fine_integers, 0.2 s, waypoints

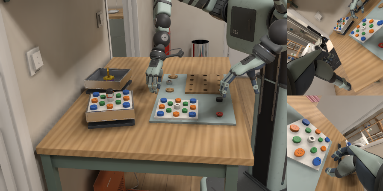R 504 -45 75, 0 -1 -100, 76 64 -1, 33, tips 12 17 105, 20 62 105, 5 62 105, -8 34 55. L 415 339 182, 1 0 -100, -90 44 -1, 81, tips 13 10 103, 18 -89 104, 3 -89 105, -11 -90 102. Base. Camera 1006 1014 563, -35 -84 -40, -91 41 -5
50442,-4524,7458,13252,28479,-133,3259,1243,1675,10461,1989,6204,10517,539,6184,10526,-830,3362,5505,41477,33901,18226,-16531,26664,-56,8060,1260,1029,10332,1775,-8899,10427,334,-8948,10526,-1056,-9013,10209,0,0,0

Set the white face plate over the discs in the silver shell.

48508,110,6690,13066,28572,-139,3239,1178,1702,10443,1986,6212,10514,537,6201,10508,-828,3362,5492,41472,33895,18230,-16534,26667,-71,8060,1259,1028,10332,1776,-8899,10427,334,-8948,10526,-1057,-9014,10209,0,0,0
